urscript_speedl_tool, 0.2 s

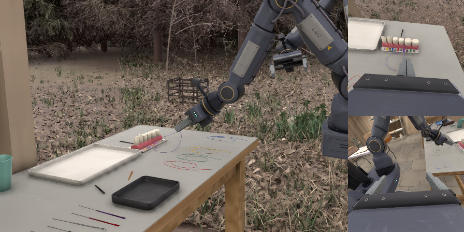R 439 178 1613, -18 35 -92, -94 22 27, 110. L 12 329 1344, -71 59 38, 47 0 88, 1. Camera 1197, 0 21 98, 100 2 0

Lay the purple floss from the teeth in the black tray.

speedl(in_tool([0.000, 0.000, 0.000, 0.00, 0.00, 0.00]), a=5) # right
rq_move(0) # right
speedl(in_tool([0.088, -0.012, -0.151, 0.03, -0.04, -0.03]), a=5) # left
rq_move(243) # left
